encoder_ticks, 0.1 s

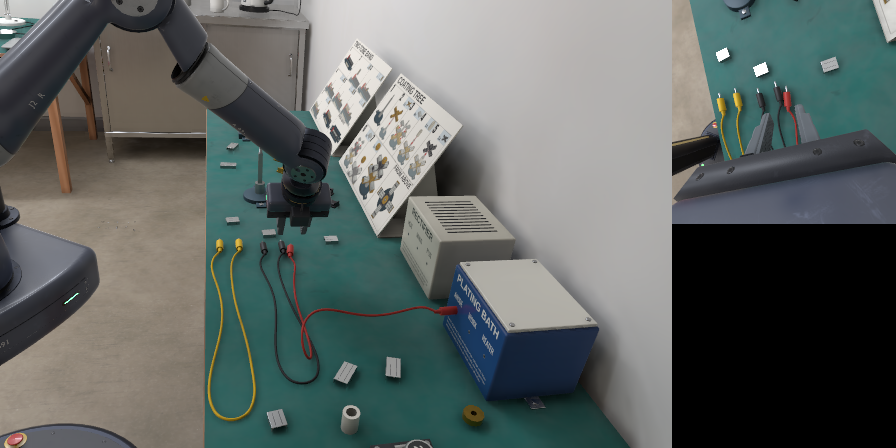R joints -41 53 76 38 53 -107, 390 428 84, -28 41 -87, 84 55 -1, 34. Torso joints 519. Base. Camera 767 -403 604, -29 83 -48, 92 37 9
1586,2656,2913,2479,2656,836,34,519,0,0,2048

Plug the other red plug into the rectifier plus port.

1586,2663,2914,2483,2648,832,34,519,0,0,2048
